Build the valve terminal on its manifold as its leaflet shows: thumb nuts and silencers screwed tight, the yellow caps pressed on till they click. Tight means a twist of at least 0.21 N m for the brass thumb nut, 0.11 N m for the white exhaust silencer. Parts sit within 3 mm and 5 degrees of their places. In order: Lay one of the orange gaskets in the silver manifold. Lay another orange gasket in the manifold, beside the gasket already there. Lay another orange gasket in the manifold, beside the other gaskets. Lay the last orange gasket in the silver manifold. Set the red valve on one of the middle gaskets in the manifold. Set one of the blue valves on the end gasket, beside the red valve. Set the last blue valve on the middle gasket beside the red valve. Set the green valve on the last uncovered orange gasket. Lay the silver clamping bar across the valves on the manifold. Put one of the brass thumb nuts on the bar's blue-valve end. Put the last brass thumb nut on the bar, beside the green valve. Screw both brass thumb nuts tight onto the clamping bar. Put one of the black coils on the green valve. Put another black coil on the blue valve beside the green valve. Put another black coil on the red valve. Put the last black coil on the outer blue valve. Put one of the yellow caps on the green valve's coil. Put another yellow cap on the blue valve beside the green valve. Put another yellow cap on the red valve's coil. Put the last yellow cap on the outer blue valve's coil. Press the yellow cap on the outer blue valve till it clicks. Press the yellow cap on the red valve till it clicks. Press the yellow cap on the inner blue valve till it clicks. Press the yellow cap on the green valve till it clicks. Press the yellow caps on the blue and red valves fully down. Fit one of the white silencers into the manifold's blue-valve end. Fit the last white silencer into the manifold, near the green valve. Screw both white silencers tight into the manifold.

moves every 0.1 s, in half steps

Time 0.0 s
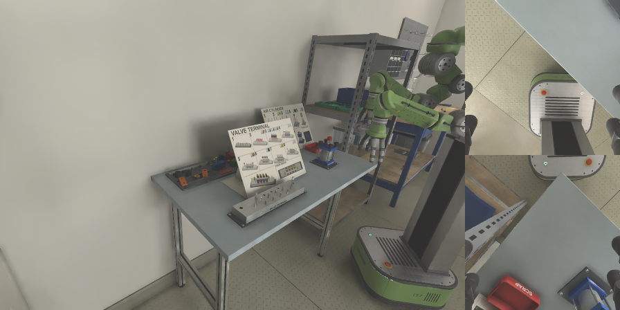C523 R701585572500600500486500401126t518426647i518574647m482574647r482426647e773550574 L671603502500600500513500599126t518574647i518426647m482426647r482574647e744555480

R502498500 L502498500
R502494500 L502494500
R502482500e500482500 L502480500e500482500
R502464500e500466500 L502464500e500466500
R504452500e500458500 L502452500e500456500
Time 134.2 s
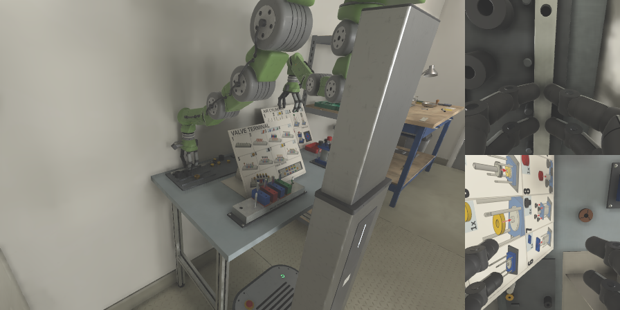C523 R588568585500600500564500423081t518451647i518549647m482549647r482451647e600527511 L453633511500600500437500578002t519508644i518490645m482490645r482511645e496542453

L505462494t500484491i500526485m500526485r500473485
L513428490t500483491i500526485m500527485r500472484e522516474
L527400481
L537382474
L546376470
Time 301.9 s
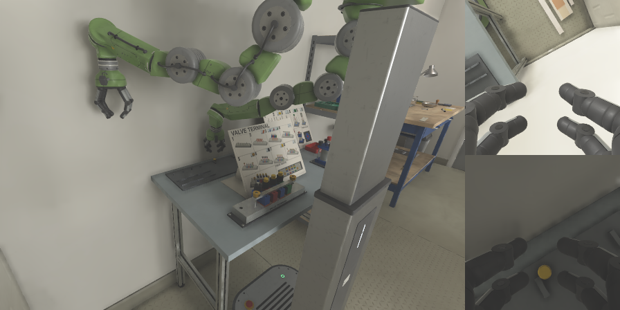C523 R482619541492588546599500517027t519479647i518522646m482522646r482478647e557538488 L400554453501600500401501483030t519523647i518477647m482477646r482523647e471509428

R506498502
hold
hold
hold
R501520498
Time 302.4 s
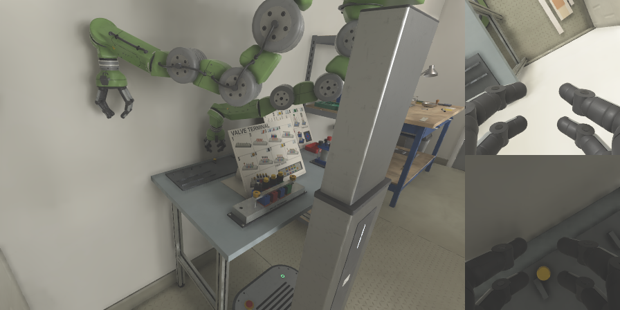C523 R482619541492588546599500517027t519479647i518522646m482522646r482478647e557538488 L400554453500600500401500483030t519523647i518477647m482477646r482523647e471509428

R504542498 L503498500
R504548498
R504542498
R504530498
R504522498e491506505
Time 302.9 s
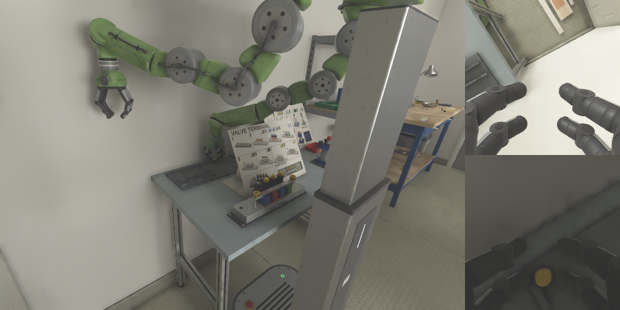C523 R483630541493588546599499517027t519479647i518522646m482522646r482478647e553540489 L400554454500600500401500483030t519523647i518477647m482477646r482523647e471509428

R503510500e495506503
hold
hold
hold
Rt500504499i500498500m500498500r500502500
Rt500506499i500496500m500495500r500504500
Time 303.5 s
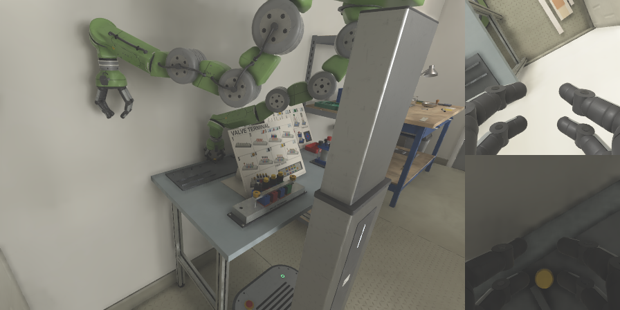C523 R482631541492588546599500517026t519479647i518521646m482522646r482479646e553541489 L400554453500600500401500483030t519523647i518477647m482477646r482523647e471509428

Rt500506500i500496500
Rt500504500i500496500m500495500r500505500
Ri500496500m500495500r500504500
Rt500502499i500496499m500496499r500504499
Rt500506498i500491497m500491497r500509497
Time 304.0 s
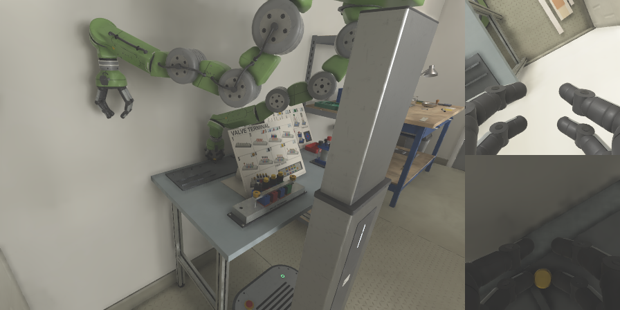C523 R482631541492588546599500517014t519485646i518516646m482516647r482483646e553541489 L400554453500600500401500483030t519523647i518477647m482477646r482523647e471509428

Rt500510496i500487494m500486494r500514494
Rt500510496i500487495m500485494r500516494
Rt500506497r500515494
R504492498t500493503i500508504m500499501r500501501
R507470495
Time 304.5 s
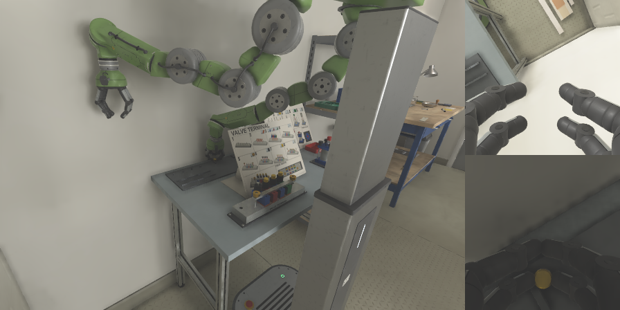C523 R483631541492588546599500517000t519492644i518506643m482515646r482485646e553541489 L400554453500600500401500483030t519523647i518477647m482477646r482523647e471509428

R506446490i500508504r500501501
R512420473
R518398460m500497500r500503500
R523388451
R521384447r500504499
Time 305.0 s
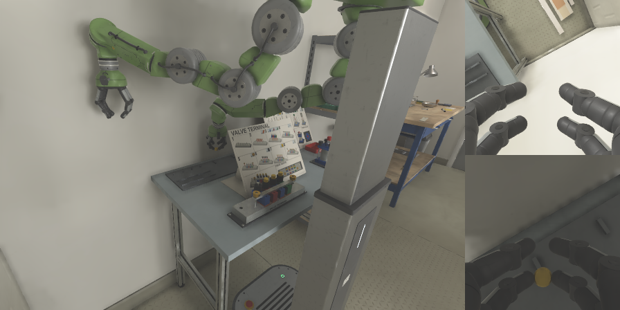C523 R485612534491588546599501517012t519486646i518514647m482516647r482484648e565539482 L400554453501600500401501483030t519523647i518477647m482477646r482523647e471509428

R521382447m500496499
R522382446
R524388440500496497500r500504498
R530392434500490497500m500495498e529474478
R537402424500482497500r500505498
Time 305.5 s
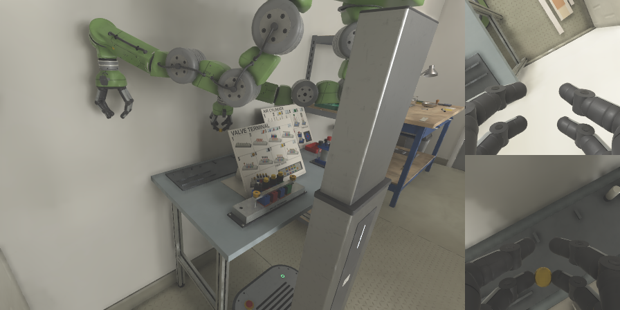C523 R492577516489588546598501521012t519486646i518514647m482516648r482484647e575531475 L400554454501600500401501483030t519523647i518477647m482477646r482523647e471509428

R544414414500472497500
R554434402500458497500m500495498
R560456394500446497500
R564482392500436497500m500494497r500506498
R566504391500430497500
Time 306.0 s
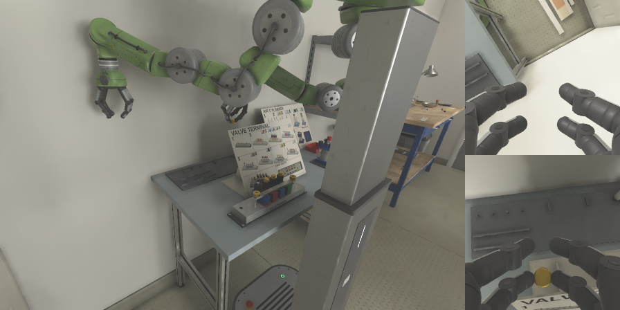C523 R505562489471588538579500561012t519486646i518514647m482515647r482484647e596534470 L400554453501600500401501483030t519523647i518477647m482477646r482523647e471509428

R563526391498424499500
R559542395498422499500r500507498
R555558400500420497500
R548572405498420499500m500494498
R542584410498422499500r500507497
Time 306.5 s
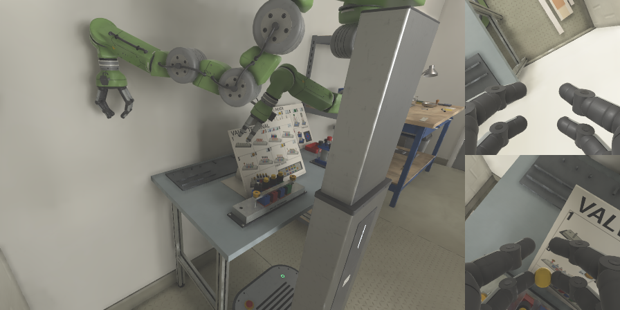C523 R520575461454588509518499598012t519486646i518514647m482515646r482485647e621540474 L400554453501600500401501483030t519523647i518477647m482477646r482523647e471509428

R538590417498426499500
R537594421497428500500m500493498r500508497
R533592426497432500500
R525580445497448500500
R517566464497466500500
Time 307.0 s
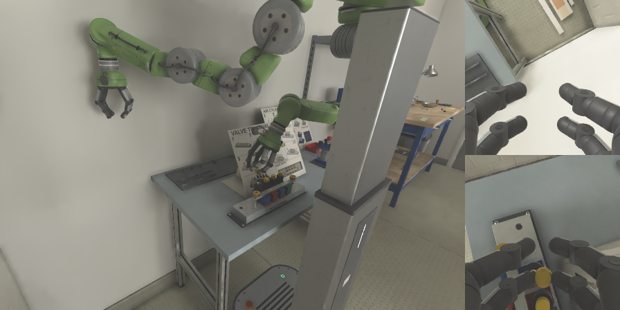C523 R528598440458589481458499591012t519486646i518514647m482516647r482485647e627545478 L400554453500600500401500483030t519523647i518477647m482477646r482523647e471509428

R510538482497482500500m500492498
hold
R503502500r500508497
hold
Rm500491497r500509497
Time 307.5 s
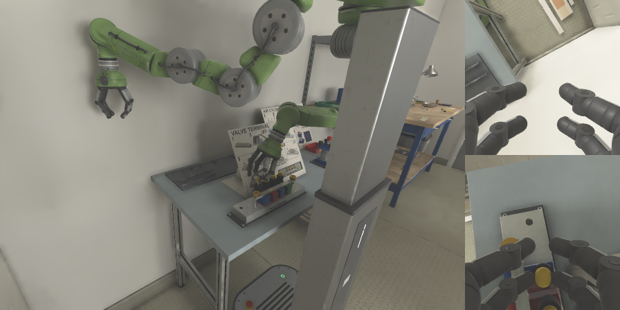C523 R529604438459588477451500587012t519486646i518514647m482515647r482485647e628546477 L400554453500600500401500483030t519523647i518477647m482477646r482523647e471509428

hold
hold
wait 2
R506506500m500490496
R507512501
R507514501r500510497
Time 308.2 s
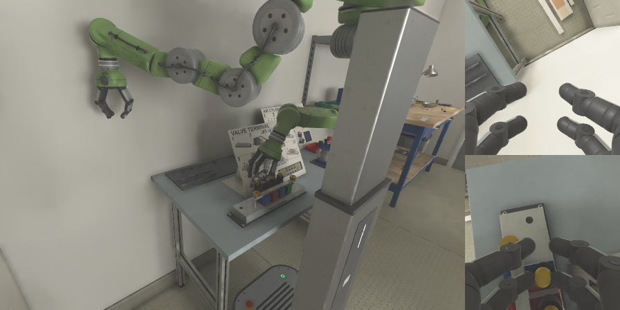C523 R530605438459588477451500587012t519486646i518514647m482515647r482485647e628547478 L400554453500600500401500483030t519523647i518477647m482477646r482523647e471509428

R504514501
R503512500
R503512500
hold
hold
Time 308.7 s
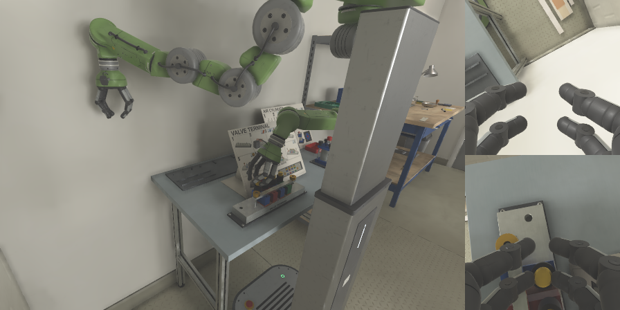C523 R530608438459588477451500587012t519486646i518514647m482515647r482485647e628547478 L400554453500600500401500483030t519523647i518477647m482477646r482523647e471509428

Rm500490496
Rr500511496
hold
Rt500497501i500503500m500492497r500508497
Rt500491500i500509500m500499497r500501497
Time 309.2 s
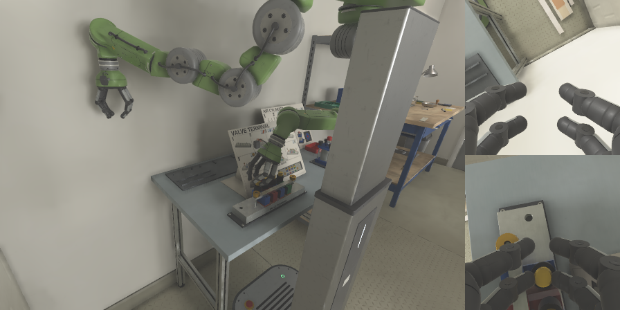C523 R530608438459588477451500587014t519485647i518515647m482515647r482485647e628547478 L400554453500600500401500483030t519523647i518477647m482477646r482523647e471509428

R503500500500498500500m500500497r500499497
Rm500502498r500498498
R503496500500502500500m500502499r500497499
Rm500503500r500496500
Rm500505502r500495502
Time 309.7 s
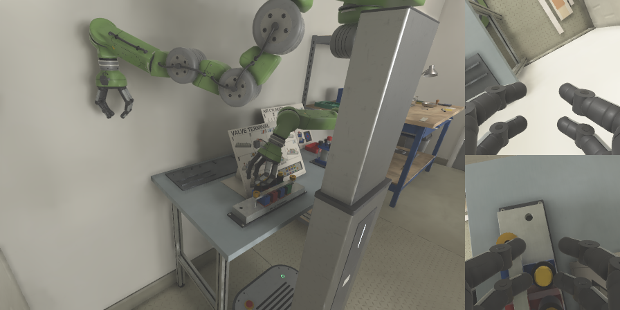C523 R530608438460589477451500587030t519477646i518523647m482518644r482481644e628547478 L400554453500600500401500483030t519523647i518477647m482477646r482523647e471509428

Rm500505502r500495502
hold
R501496498500502500500t500502500i500497500m500499501r500501501
R500482500502516494500t500504501i500495500m500496501r500504501e486506501
R499470502507532485500t500504500i500495500r500504500
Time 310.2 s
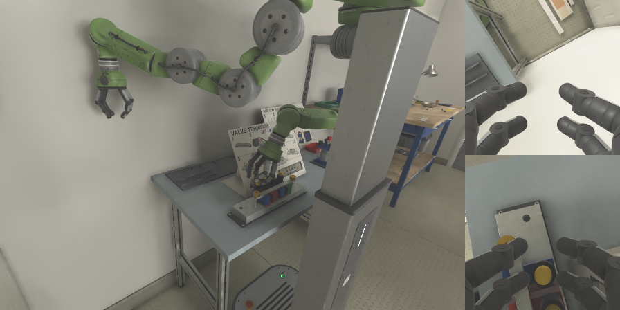C523 R530606438461590482458501591024t519480647i518520647m482520647r482480647e627548478 L400554453500600500401500483030t519523647i518477647m482477646r482523647e471509428

R497478503509550474500t500505500i500495500m500495500r500505500
R495490503510566466500t500506500i500494500m500494500r500506500
R493496505505574463500m500494500
R493498505501574462500t500505500i500494500m500495500r500505500
R495502506495570462500t500506500i500494500m500494500r500506500
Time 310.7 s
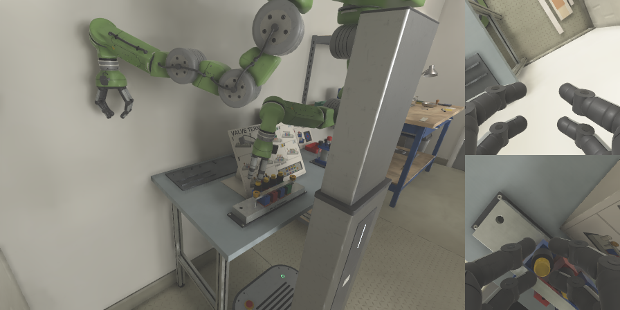C523 R528604440488599502520501598009t519487647i518513647m482513647r482487647e608547471 L400554453500600500401500483030t519523647i518477647m482477646r482523647e471509428

R496504507493562468500t500506500i500494500m500494500r500506500
R498502506494538482500t500505500i500494500m500494500r500506500
R502502501t500505500i500494500m500494500r500506500
R504510501t500504498i500494497m500494497r500506497
R506518500t500515492i500478488m500478488r500522488
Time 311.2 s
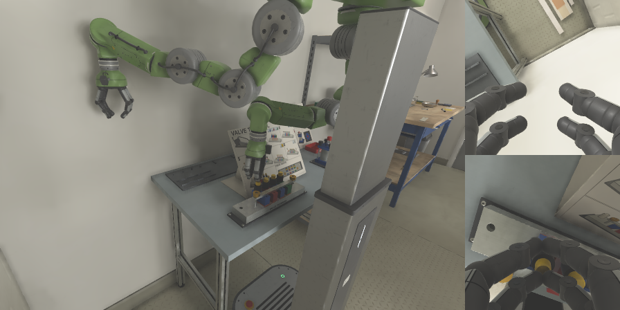C523 R528606442500600500542500591000t519494647i518506647m482506647r482493647e601547468 L400554454500600500401500483030t519523647i518477647m482477646r482523647e471509428

R503520500t500520489i500472483m500472483r500528483
R501518498500500500500t500513495i500483492m500483492r500517492
R503520500t500504498i500494497m500494498r500506498
R504522501t500502499i500496498m500497499r500503499
Ri500496498
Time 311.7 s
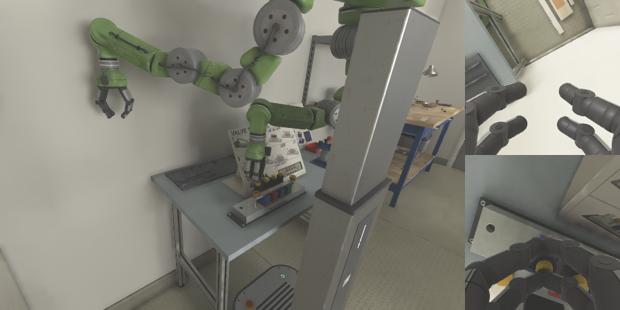C523 R528608441500600499542501591000t519494646i518506646m482506644r482495645e600548468 L401554454500600500401500483030t519523647i518477647m482477646r482523647e471509428

Rt500502498r500502499
Rm500497500r500501500
Ri500496498e502522501
Rm500498501e502522501
Rr500500501
Rm500499501
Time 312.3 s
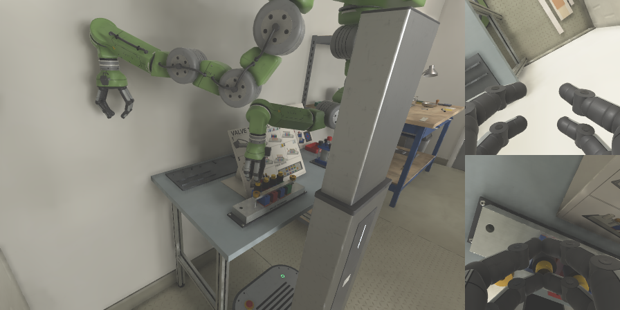C523 R528608441501600499542501591000t519493646i518506646m482506644r482495644e600549468 L400554453500600500401500483030t519523647i518477647m482477646r482523647e471509428

R504516501
R504500501m500500501r500499501
R509482505
R523476516
R540480531r500501499
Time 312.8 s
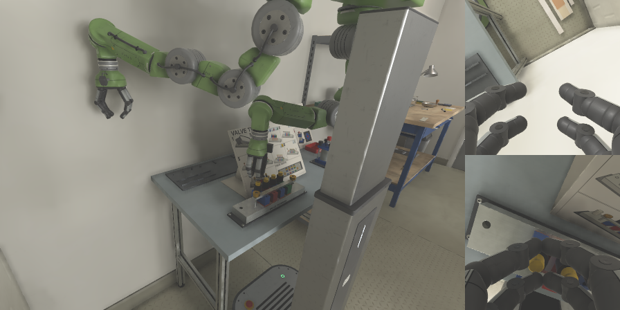C523 R531605444500600500542500591000t519493646i518506646m482507645r482493645e602548469 L400554453501600500401501483030t519523647i518477647m482477646r482523647e471509428

R544492532
R536506525m500498499
R520516514
R506522502r500502500
R500522500t500502499
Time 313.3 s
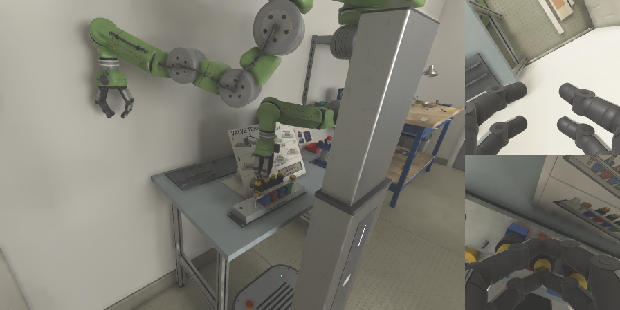C523 R537607448500600500542500591000t519493646i518506646m482507645r482493645e610549471 L400553454500600500401500483030t519523647i518477647m482477646r482523647e471509428

R500516500t500500501i500501501m500503502r500497502
R504518501m500504502
R504520501
R503520503
Ri500499500m500504503
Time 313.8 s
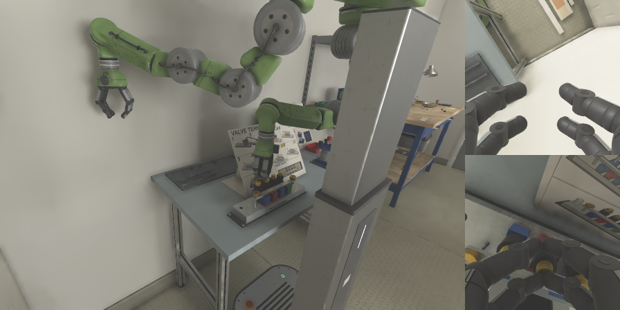C523 R536608448500600499542501591000t519493647i518508647m482508644r482494644e610549471 L401553453500600500401500483030t519523647i518477647m482477646r482523647e471509428

Rm500505503
Rm500509503
R505516504t500507496i500489494m500498499r500502498
R505500504t500520487i500471481m500481488r500519487
R508482506t499530478i500459466m500467475r500532474
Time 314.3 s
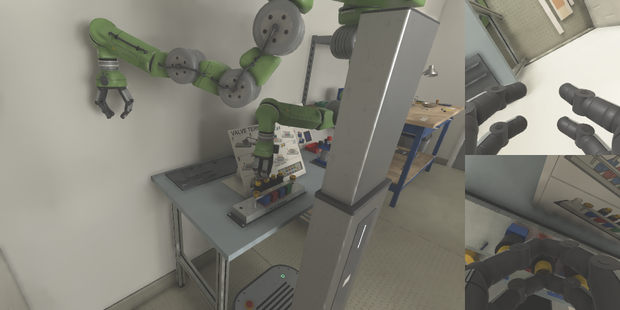C523 R537608448501600500542500591000t519495645i518505645m482507642r482496642e610549471 L400554453500600500401501483030t519523647i518477647m482477646r482523647e471509428

R523472516t499524484i500466474m500473481r500526481
R540478531t500516490i500474483m500483490r500517490
R544494532t500509494i500483490m500492496r500508496
R536506525t500502498i500493496m500502501r500498501
R520516514t500498500i500501500m500508504r500491504
